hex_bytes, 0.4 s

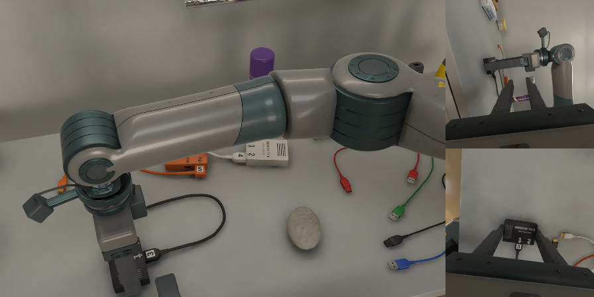R -151 648 379, 0 100 0, -33 0 94, 79. L -69 550 277, -32 0 95, 0 -100 0, 32. Camera 662, 0 72 70, 100 0 0

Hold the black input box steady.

7F98006E881C7FD81C757800800800800800800BF1
